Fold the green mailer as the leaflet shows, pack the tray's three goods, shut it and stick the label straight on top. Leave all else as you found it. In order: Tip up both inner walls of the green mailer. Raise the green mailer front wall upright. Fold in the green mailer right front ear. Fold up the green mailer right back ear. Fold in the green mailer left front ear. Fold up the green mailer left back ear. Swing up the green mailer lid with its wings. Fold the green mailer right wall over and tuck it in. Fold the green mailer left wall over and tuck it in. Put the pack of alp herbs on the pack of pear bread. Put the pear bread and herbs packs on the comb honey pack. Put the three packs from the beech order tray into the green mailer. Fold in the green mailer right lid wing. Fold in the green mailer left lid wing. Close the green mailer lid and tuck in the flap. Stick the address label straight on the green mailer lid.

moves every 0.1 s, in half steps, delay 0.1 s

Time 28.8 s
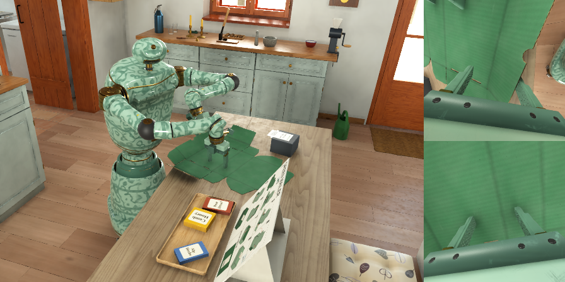C528 R516722611508599511580500440079e441671594 L502710656533591476427541555082e533658722

L553466461
L554484462
L552498463e502524496
L543510468
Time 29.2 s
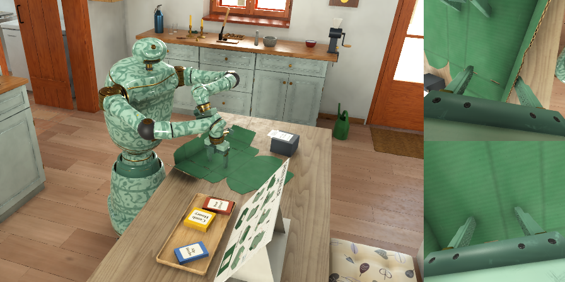C528 R516722611508599511580500440079e441671594 L512703649533591476427541555081e533655722

L531514478502500501500
L512516496515500517500
L493520512525500538500
L471536529527502561500
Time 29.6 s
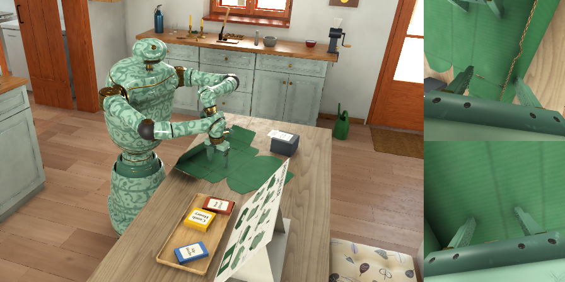C528 R516722611508599511580500440079e441671594 L517705645527594480425534556081e533659721

L456552540522502574500
L469550528519500564500
L490538509521500543500
L501532498518500525500
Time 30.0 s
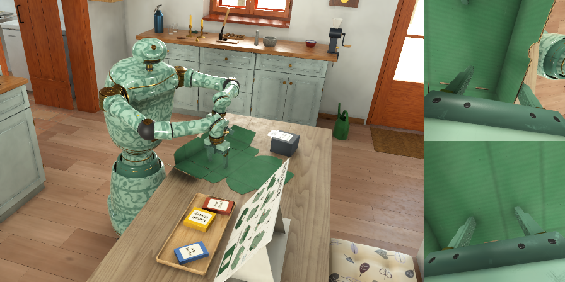C528 R516722611508599511580500440079e441671594 L511713652482598497420487559081e534666724

L502530496510500513500
L503528499
L500530500
L500530500
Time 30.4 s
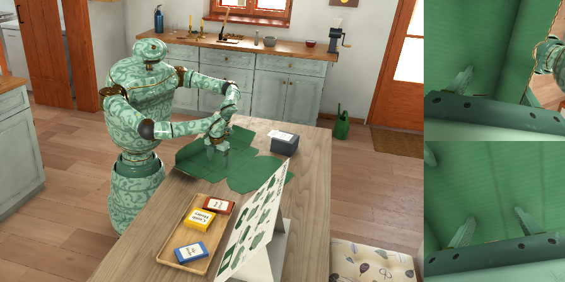C528 R516722611508599511580500440079e441671594 L511717651470595505423473558079e533668720

L499528502505500504500
hold
hold
R497502501
